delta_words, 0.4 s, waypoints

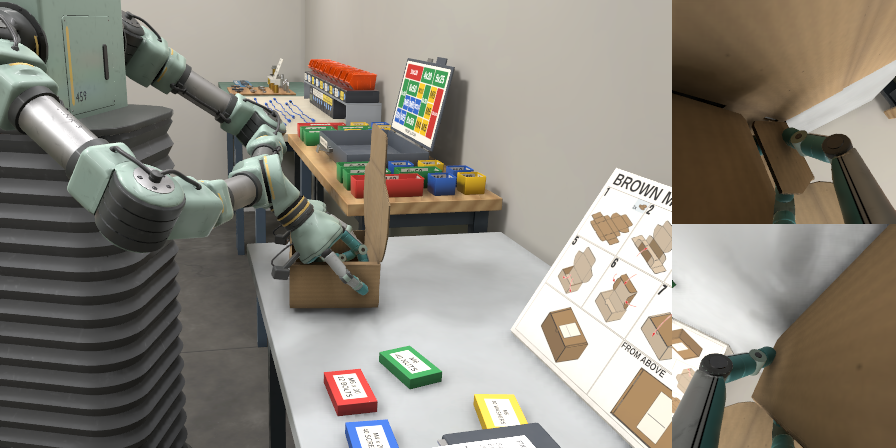R 50 433 1077, 67 74 -1, -4 5 100, 3, tips 0 -18 145, 3 2 144, -7 2 143. L 36 450 1285, 78 62 4, -4 -2 100, 0, tips 0 6 145, 0 -6 143, -9 -5 147. Base. Camera 478, 1 29 96, 100 -2 0

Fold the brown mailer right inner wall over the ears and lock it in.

R left 2 up 6 tipaway 5 ccw 5 tipleft 2 open 21t500524486i473484473m528486476 L right 1 down 10 away 3 tipaway 1 ccw 1 tipright 3 open 32t500476483i476520476m533519470 B500500500
